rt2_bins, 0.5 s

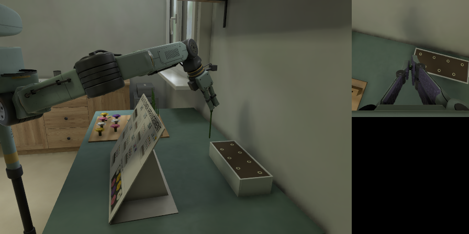R 899 66 236, 52 12 -85, 23 -97 0, 4. Base. Camera 565 -778 465, 20 93 -31, 98 -21 2

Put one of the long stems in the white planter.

0 187 105 121 128 128 128 255 128 128 128
